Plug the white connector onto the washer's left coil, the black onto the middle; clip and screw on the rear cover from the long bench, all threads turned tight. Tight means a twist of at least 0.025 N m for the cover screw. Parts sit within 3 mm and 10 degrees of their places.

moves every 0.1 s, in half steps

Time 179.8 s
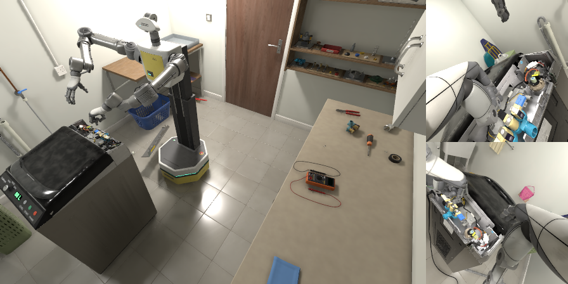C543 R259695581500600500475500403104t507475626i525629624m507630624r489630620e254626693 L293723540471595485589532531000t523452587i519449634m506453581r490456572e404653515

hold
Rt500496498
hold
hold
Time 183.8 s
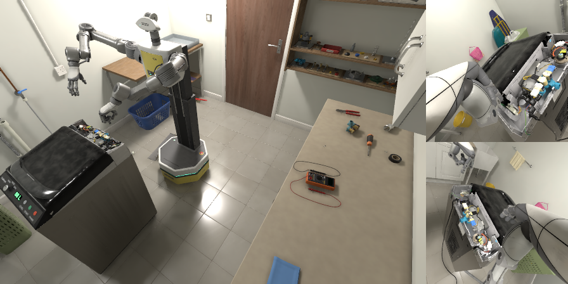C543 R267680584499600502501502400104t507473626i525630624m507630624r489630620e256620695 L335701514491599495585510552000t523452587i519449634m506453581r490456572e440621511

L592490441508488486500
R504498501498500499500 L585490445508488486500
L564492460505490489500
L540494475505494494500e520480510
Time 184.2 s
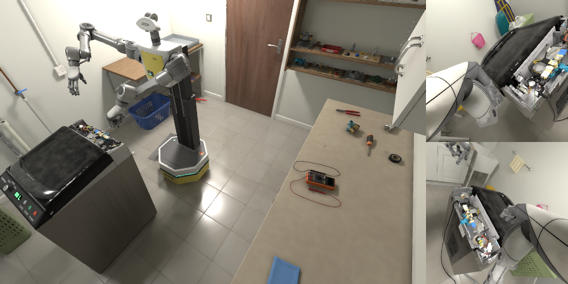C543 R268679584500600500502500400104t507473626i525630624m507630624r489630620e257620697 L351700504499600500581501558000t523452587i519449634m506453581r490456572e454615513

L520496490
hold
hold
hold
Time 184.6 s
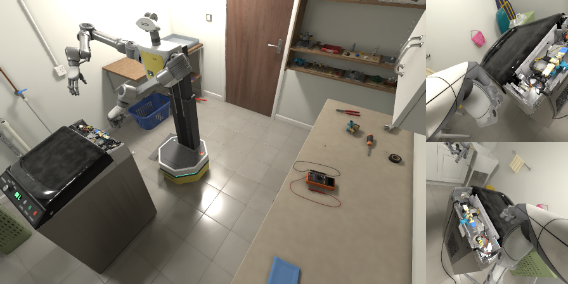C543 R268679584500600500502500400104t507473626i525630624m507630624r489630620e257620697 L352699503500600501581500559000t523452587i519449634m506453581r490456572e456613514

hold
Lt499499508i499490503m500500504
Lt496507529i498471505m499496523
Lt491530545i503456504m499472546
Lt488554537i504451498m500445548
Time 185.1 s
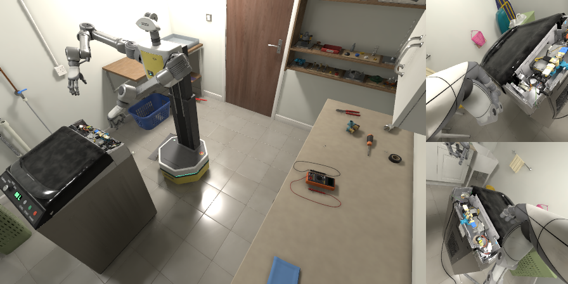C543 R268679584500600500502500400104t507473626i525630624m507630624r489630620e257620697 L352699503500600501581500559007t519459615i518423639m505449605r490456572e455613514

Lt490549518i507467496m501441530
Lt495530502i504480496m501464509
Lt498512498i504491498m501482500
hold
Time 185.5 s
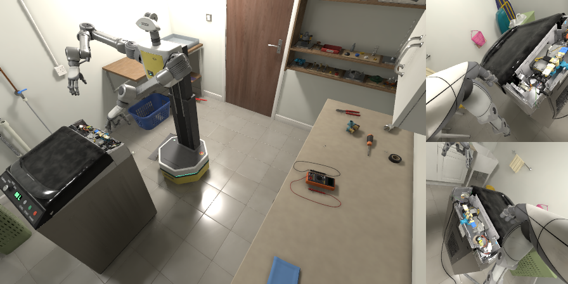C543 R268679584500600500502500400104t507473626i525630624m507630624r489630620e257620697 L352699503500600501581500559101t509508634i524389635m506392636r490456572e455613514

hold
B499500497
B499500492
B498499485
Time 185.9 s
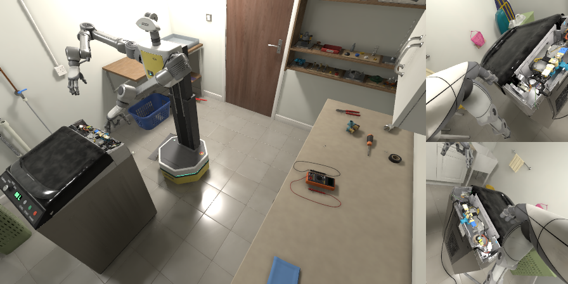C543 R267679585500600500501500400104t507473626i525630624m507630624r489630620e257620699 L351699504500600501582500558104t509510633i526390636m507387635r490456572e454613514

B496499479
B495499473
B494499468
B493498462
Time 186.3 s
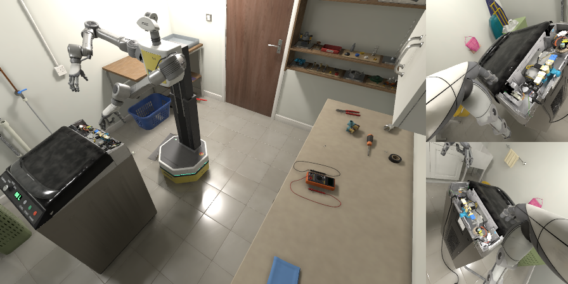C543 R263679598500600500493500400104t507473626i525630624m507630624r489630620e262620712 L340699510500600501586500552104t509510633i526390636m507387635r490456572e444613512

B492498456
B491498451
B490498446
B489498441
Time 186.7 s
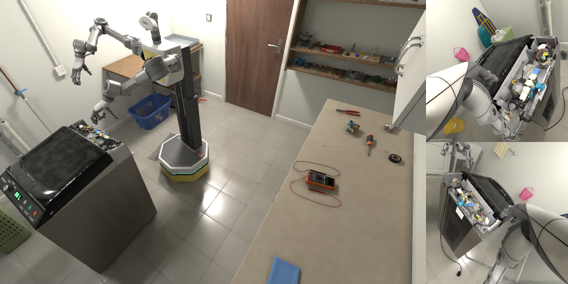C543 R258679622500600500479500402104t507473626i525630624m507630624r489630620e273620735 L322700524500600501592500539104t509510633i526390636m507387635r490456572e425613512

B489498436
B488498432
B487498428
B486498425
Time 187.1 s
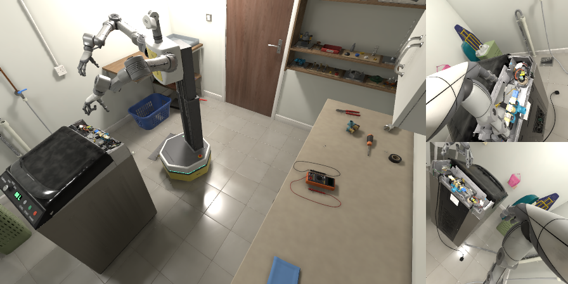C543 R257680656500600500460500408104t507473626i525630624m507630624r489630620e293620764 L300700548500600501598500520104t509510633i526390636m507387635r490456572e399613515

B486498422
B485497420
B485497417
L503498500 B485498415
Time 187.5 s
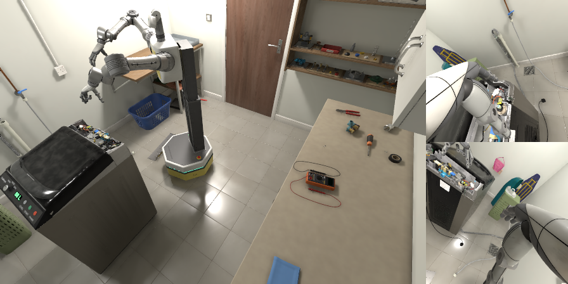C543 R264679697500600500440500420104t507473626i525630624m507630624r489630620e325620793 L281699581500600501600500496104t509510633i526390636m507387635r490456572e369613526

B485498414
B484497413
B484497412
B484498411
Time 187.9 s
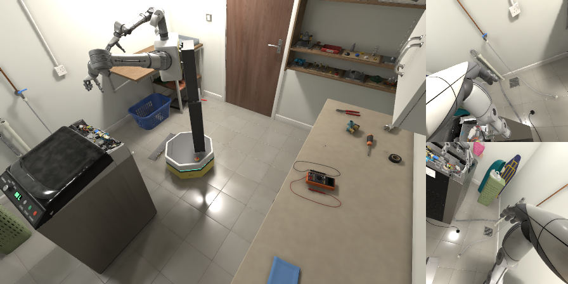C543 R282680737500600500421500438104t507473626i525630624m507630624r489630620e366620814 L269699621501600500596499471104t509510633i526390636m507387635r490456572e341613546

B484498412
B484497413
B484497414
B484497416
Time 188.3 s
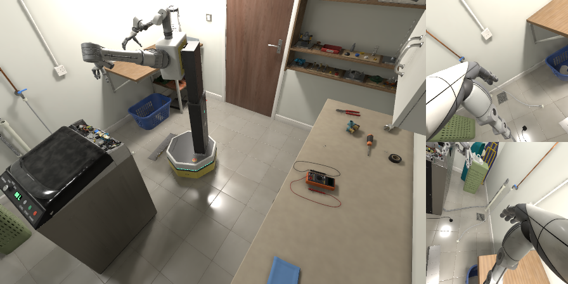C543 R311679772500600500408500460104t507473626i525630624m507630624r489630620e411620825 L268699663501600500585500448104t509510633i526390636m507387635r490456572e318613572

B485498417
B486498420
B486498423
B486497426
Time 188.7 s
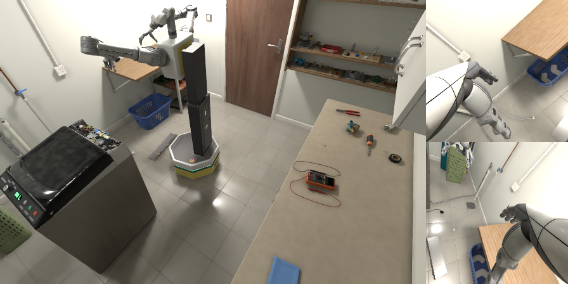C543 R344679796500600500401500483104t507473626i525630624m507630624r489630620e454620825 L277699701501600500571500429104t509510633i526390636m507387635r490456572e304613600

B487498429
B488498433
B489498438
B490498443
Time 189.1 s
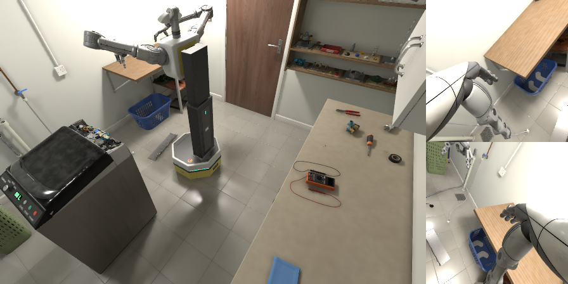C543 R376679810500600500400500503104t507473626i525630624m507630624r489630620e489620816 L291699730501600500555500417104t509510633i526390636m507387635r490456572e298613626

B491498447
B491498452
B492498458
B493499464
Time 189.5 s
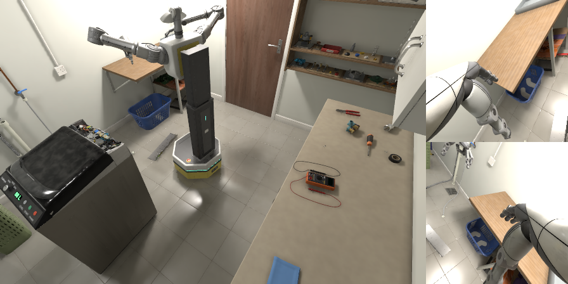C543 R400680816500600500401500517104t507473626i525630624m507630624r489630620e513620806 L305699749501600500543500410104t509510633i526390636m507387635r490456572e296613645

B495499469
B496499475
B497499481
B497500487
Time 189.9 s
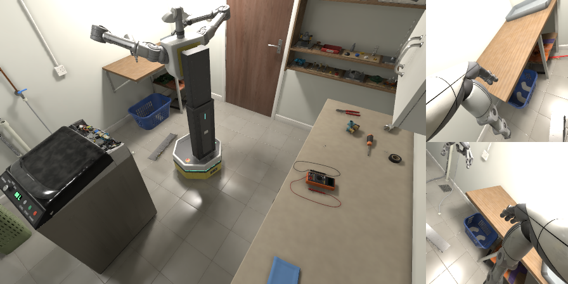C543 R413679818500600500403500525104t507473626i525630624m507630624r489630620e525620799 L313699758501600500535500407104t509510633i526390636m507387635r490456572e297613655

B498500493
hold
hold
hold
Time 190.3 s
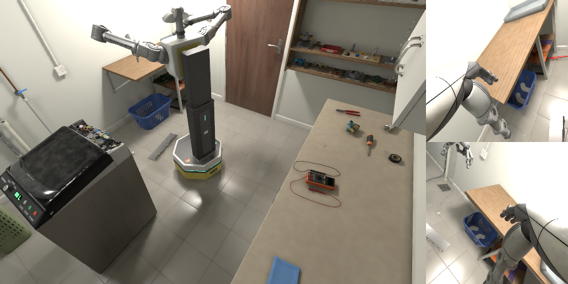C543 R415679818500600500403500526104t507473626i525630624m507630624r489630620e527620798 L314699759501600500534500406104t509510633i526390636m507387635r490456572e297613657

hold
hold
hold
hold
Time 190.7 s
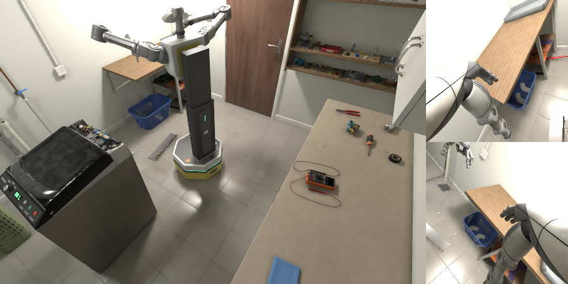C543 R415679818500600500403500526104t507473626i525630624m507630624r489630620e527620798 L314699759501600500534500406104t509510633i526390636m507387635r490456572e297613657

R500502497 L500502497
R500508497e495512504 L500508497e499512504
R500516497e495520504 L501516498e499520504
R501522498e496526502 L501524498e502526504
